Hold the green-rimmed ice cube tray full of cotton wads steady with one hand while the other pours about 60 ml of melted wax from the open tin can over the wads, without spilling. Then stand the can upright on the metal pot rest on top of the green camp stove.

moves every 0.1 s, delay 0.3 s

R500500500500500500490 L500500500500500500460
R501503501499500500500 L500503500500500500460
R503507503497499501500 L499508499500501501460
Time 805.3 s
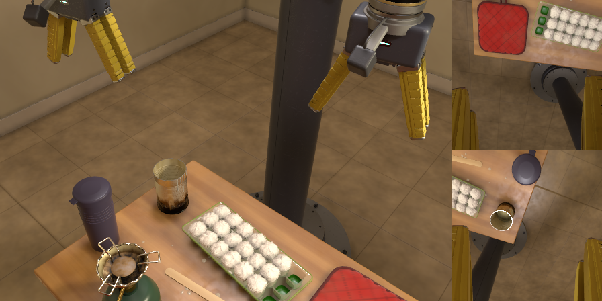C540 R442596422500600500412500547110e397536496 L550590378500600500412500547110e635545374

R506514506494497501500 L498517498501502503500
R509522509492495502500 L497528497502503504460
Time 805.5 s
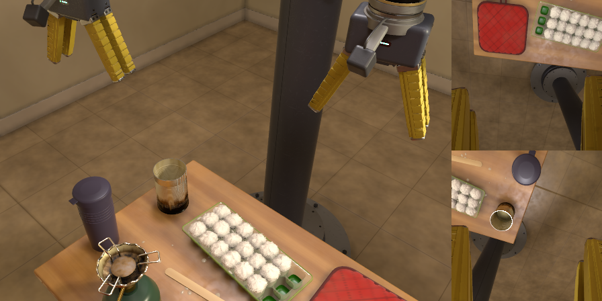C540 R442596423500600499412500547110e397537497 L550591379500600500412500547109e635545374

R511531512489494503500 L496538495502504505460
R514538514486493503500 L495545494502504507460
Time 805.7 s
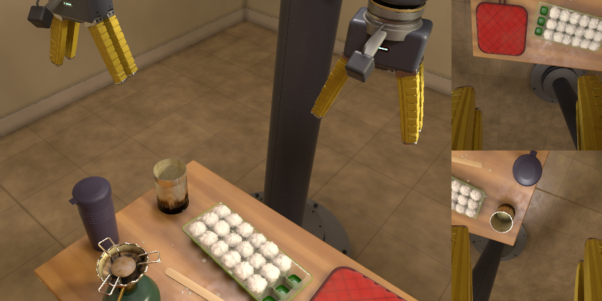C540 R443599424499600495411501545106e396540499 L550594378498600501413498548089e636548375

R516540516484493503500 L495548494502505507462e509539515
R517540516483492504500 L495550494501505507500e507539516
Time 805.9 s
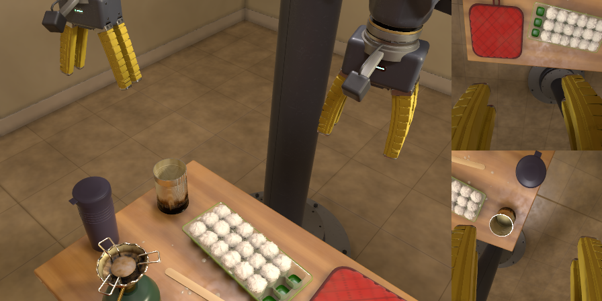C540 R446606426497599487409502541100e396546503 L549602377495600503414494551062e637554377

R516540516484492504500 L494550494501505508500e507536517
R516540517484492503500 L494550494502505508500e505533517
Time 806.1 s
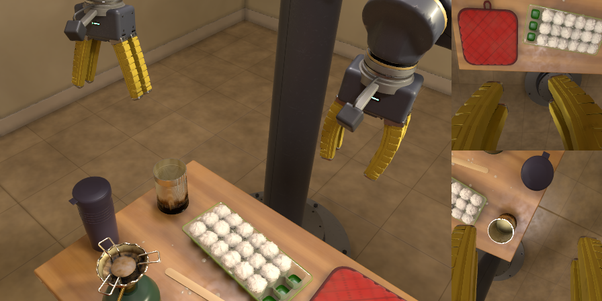C540 R449614430495597476407505536100e395556509 L548613376490599505417489554035e639562380

R516540516484492503500 L494549494502505508500e503532517
R516541516484493504500 L494549495502505508500
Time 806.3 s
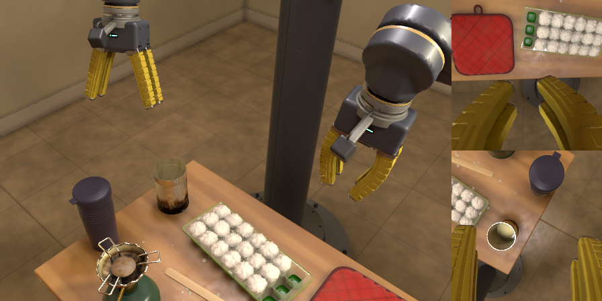C540 R453623433494593464405505529100e396566516 L546624374485599507419483557025e640570383

R517541517483493504500 L494550495501505507500
R516540517483492504500 L494550494501505507500
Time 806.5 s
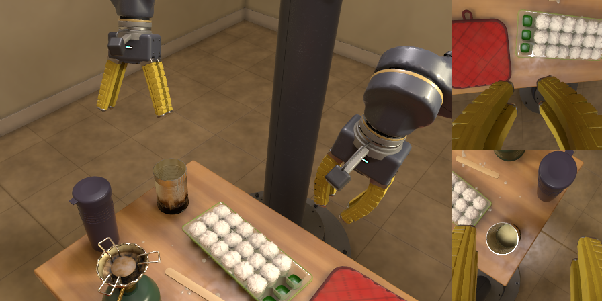C540 R456632436495588453403506523100e398576525 L545635373480597510423478559025e641577387

R516540517484492504500 L494550494502505508500
R516540516484492504500 L494549494502505508500
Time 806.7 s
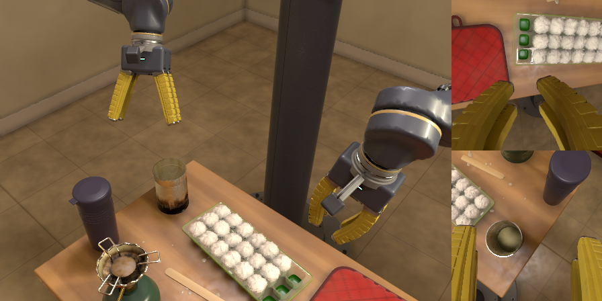C540 R460641440495582443402506517100e402585534 L544646372475596513426473562025e640583390

R515538516484492503500 L494546495501505507500
R513533515486493503500e516518529 L495539495500504506500
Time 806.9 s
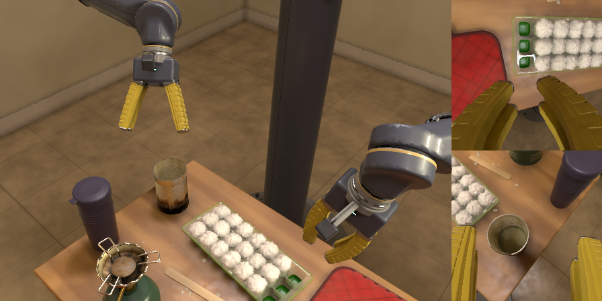C540 R463649443496574433401504510100e405591543 L543657370471594516431467564025e639589393

R510525512490495502500 L497530496500502504500
R506517507494497501500 L498519498500501503500
